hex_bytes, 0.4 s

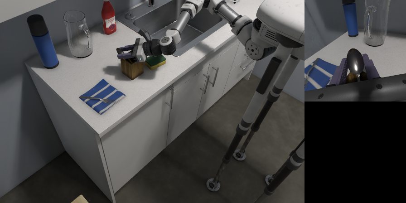R -130 789 954, -93 32 16, 13 -10 99, 35. Camera 909, 1 77 64, 100 -2 0

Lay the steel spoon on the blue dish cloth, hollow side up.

96980C81D800800800C49
